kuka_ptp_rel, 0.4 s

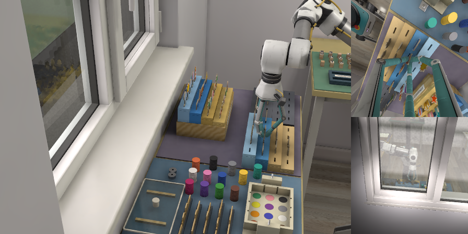R joints 143 10 -96 104 119 -83 85, 561 119 68, 0 0 -100, 100 10 0, 0, tips 0 -8 199, 4 3 199, -4 3 199. Torso joints 97. Base. Camera 453 1395 937, 26 -80 -54, -95 -31 0

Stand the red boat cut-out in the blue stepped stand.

PTP_REL {A1 -0.79, A2 -0.42, A3 -0.69, A4 0.15, A5 -0.63, A6 0.18, A7 -0.27}
GRIP(9.8)
